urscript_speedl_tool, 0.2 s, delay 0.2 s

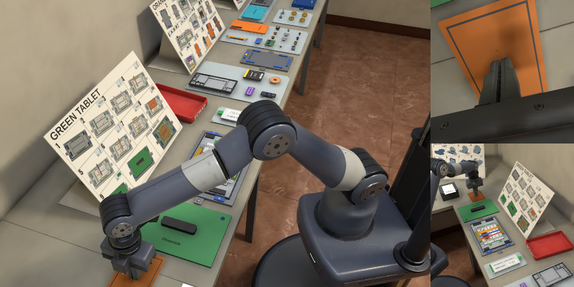R -192 877 496, 0 100 0, 94 0 -34, 2. Camera 1673, 0 68 73, 100 0 0

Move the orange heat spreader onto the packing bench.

speedl(in_tool([0.000, -0.001, -0.014, 0.00, 0.00, 0.00]), a=5)
rq_move(255)
